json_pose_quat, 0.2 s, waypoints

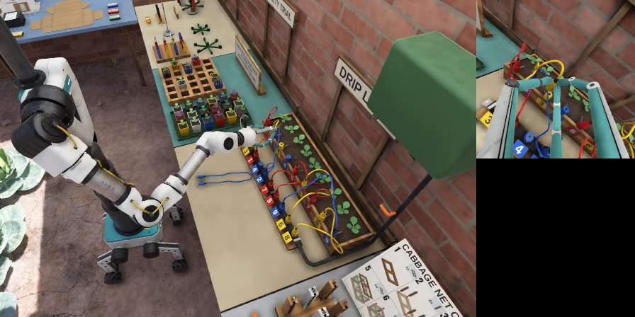R 775 -1 216, 82 43 -39, 46 -89 0, 7, tips 0 -14 199, 5 6 198, -5 7 197. Base. Camera 476 -850 1156, 10 61 -79, 98 -18 -1
{"arm": {"position": [0.775, -0.001, 0.216], "rotation": [0.131, -0.810, -0.200, -0.536], "gripper": 0.007, "thumb": [0.000, -0.014, 0.199], "index": [0.005, 0.006, 0.198], "middle": [-0.005, 0.007, 0.197]}, "base": [0.000, 0.000, 0.000]}

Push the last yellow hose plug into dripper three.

{"arm": {"position": [0.809, 0.000, 0.171], "rotation": [0.145, -0.750, -0.217, -0.608], "gripper": 0.000, "thumb": [0.000, 0.002, 0.193], "index": [-0.009, -0.006, 0.190], "middle": [0.005, -0.004, 0.192]}}
